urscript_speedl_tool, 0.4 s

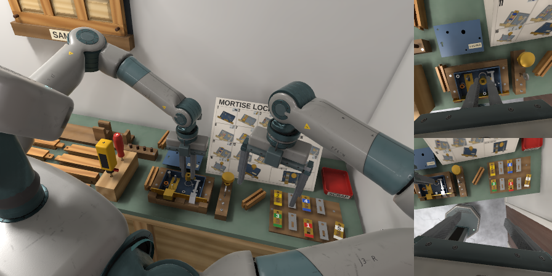R 179 537 456, 0 100 0, 88 0 -47, 128. L -30 717 668, 3 100 -1, 98 -3 -21, 20. Base. Camera 805, 3 64 77, 100 -5 0

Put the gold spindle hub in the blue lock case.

speedl(in_tool([0.000, 0.000, 0.000, 0.00, 0.00, 0.00]), a=5) # right
rq_move(0) # right
speedl(in_tool([0.001, -0.008, 0.040, -0.24, -0.01, 0.00]), a=5) # left
rq_move(229) # left
set_base([0.000, 0.000, 0.000])
